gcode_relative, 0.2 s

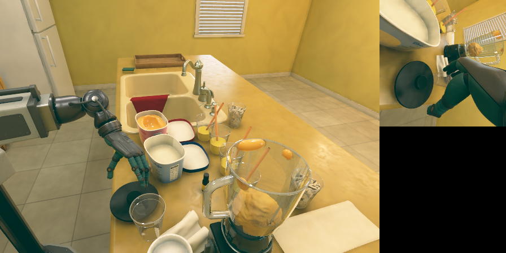R 462 359 1023, 15 -45 -88, 95 31 0, 93, tips 15 -9 122, 21 102 120, 4 104 123, -13 103 119, -28 101 99. Camera 818 62 1480, -40 74 -54, 87 49 3

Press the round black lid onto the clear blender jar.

G91 G1 X-2.3 Y-2.1 Z-24.5 A0.0 B0.0 C0.0 S92.7
M100 (index) 0.0 1.0 -0.3
M100 (middle) 0.0 1.1 0.0
